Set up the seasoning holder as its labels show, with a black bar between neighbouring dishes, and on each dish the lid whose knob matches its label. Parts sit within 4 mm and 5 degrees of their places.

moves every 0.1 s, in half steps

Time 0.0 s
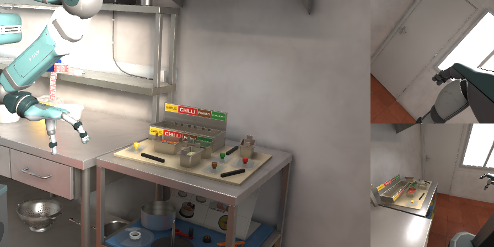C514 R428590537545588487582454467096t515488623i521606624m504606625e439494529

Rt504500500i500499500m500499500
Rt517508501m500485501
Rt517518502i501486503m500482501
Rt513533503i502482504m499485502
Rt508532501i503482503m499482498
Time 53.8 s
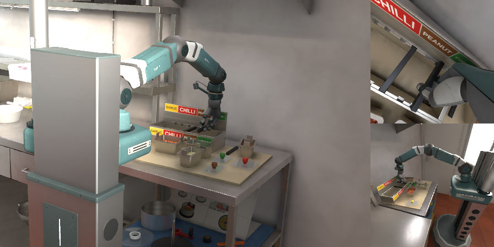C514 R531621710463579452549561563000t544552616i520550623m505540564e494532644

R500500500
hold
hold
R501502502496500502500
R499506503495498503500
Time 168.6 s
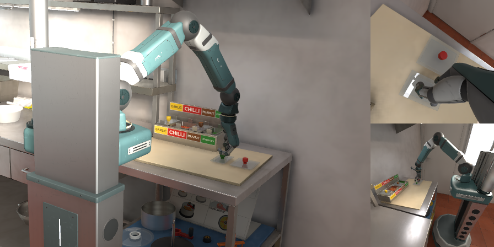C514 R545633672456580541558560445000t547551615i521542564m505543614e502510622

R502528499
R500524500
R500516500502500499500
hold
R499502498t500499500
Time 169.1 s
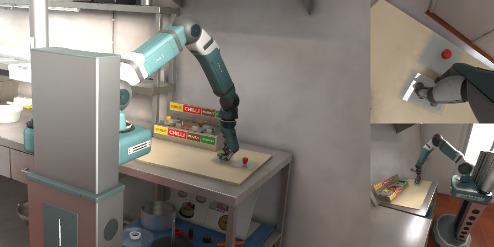C514 R546638672457580542558560445000t547550615i521542564m505543614e504513624

hold
hold
Rt493505500
Rt493505500
Rt493504500
Rt494502501
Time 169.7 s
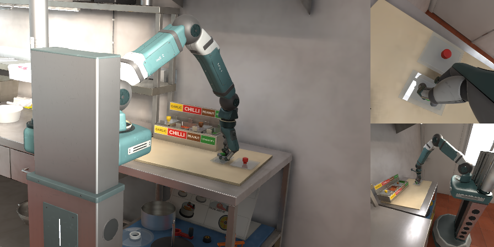C514 R546638672457580542558560445000t541554615i521542564m505543614e504513623

Rt493500501
Rt493498502
Rt493496502
Rt493496502m500499500
hold
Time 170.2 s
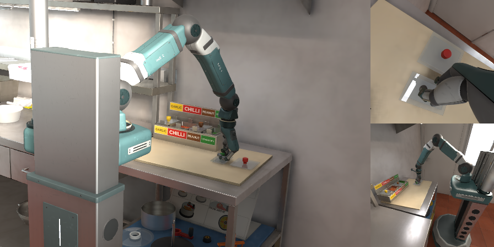C514 R545638672457580542558560445000t537551617i521542564m505543614e504513623

Rt494499501
hold
hold
R500494500
R500488500
R500478500
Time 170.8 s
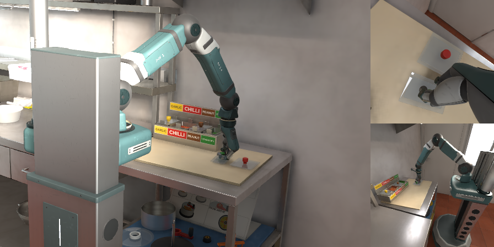C514 R545636672457580542558560445000t536551617i521542564m505543615e503512623

R500472500
R500474500
R500482500
hold
hold
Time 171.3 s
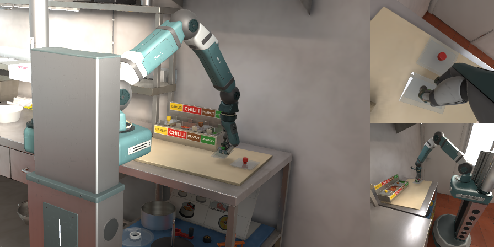C514 R545631672457580542558560445000t536551617i521542564m504543615e502509622

hold
R499492503
R497484506
R493472513
R491458521500502500500
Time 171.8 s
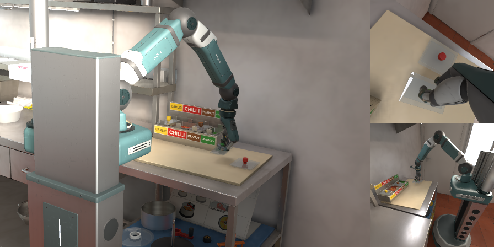C514 R544627674457580542558560445000t536551617i521542564m504543615e500508621

R488442532
R482436542502504499500
R476440556502506499500
R473452567502506499500
R471468575502506499500
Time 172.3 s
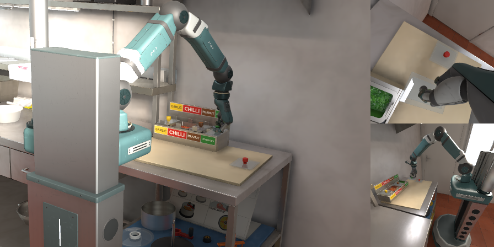C514 R539612688460580545556560443000t536551617i521542564m504543615e493503623

R467482577502506499500
R470492569500506500500
R476496556502506499500
R485500538502506499500
R492500523
